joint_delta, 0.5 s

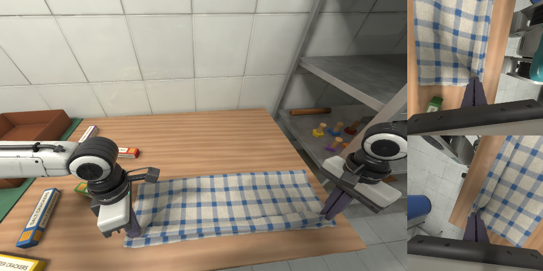R joints 104 88 -117 125 89 -87 -68, 279 -386 35, -17 0 -99, 95 26 -16, 2. L joints 96 45 -110 128 94 -77 6, 294 162 35, -17 0 -99, -95 -27 16, 2. Torso joints 345. Base. Head -6 43. Camera 152 -9 500, 73 -8 -68, -11 -99 0

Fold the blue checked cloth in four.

R480502489500485521499498 L482499489506474513511498 B500500500
